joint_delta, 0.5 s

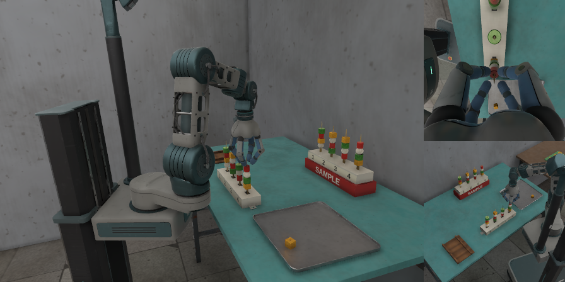R joints 28 -87 3 115 0 62 83, 373 197 180, 0 0 -100, 91 -41 0, 28, tips 0 -23 157, 23 0 157, 0 23 156, -23 0 157. Torso joints 573. Base. Camera 354 -828 574, -10 95 -29, 99 9 -6

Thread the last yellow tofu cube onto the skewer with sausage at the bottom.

R559546440497500565297508t500496501i505500500m500504501r495500500 B500500500
